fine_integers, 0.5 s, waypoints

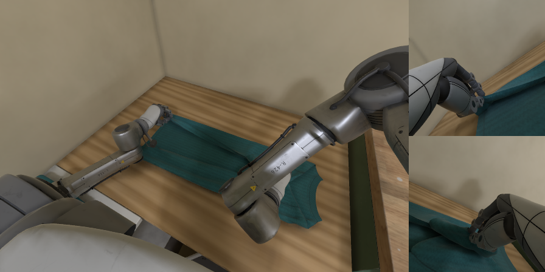R 487 -32 65, 56 0 -83, 80 -25 54, 0, tips 18 47 133, 26 60 136, 6 59 135, -11 53 132. L 582 442 43, 65 0 -76, -76 0 -65, 0, tips 18 -49 131, 25 -62 135, 6 -59 134, -11 -56 131. Base. Head 26 49. Camera 124 37 595, 59 28 -75, 43 -90 0
48695,-3217,6545,21384,16532,6538,0,1813,4745,13296,2620,6029,13567,639,5904,13540,-1114,5324,13172,58246,44220,4293,-18121,18121,-6646,0,1848,-4865,13129,2540,-6155,13528,576,-5861,13430,-1090,-5558,13110,0,0,0,4491,8514

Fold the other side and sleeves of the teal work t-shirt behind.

48166,-3218,4989,21853,16376,6356,0,1910,6424,12596,2296,4695,13007,607,5316,13261,-1115,5366,13173,57855,44212,3820,-19062,19051,-5396,0,1845,-6041,12619,2328,-5021,13094,569,-5547,13297,-1092,-5552,13112,9,3,0,4498,8514
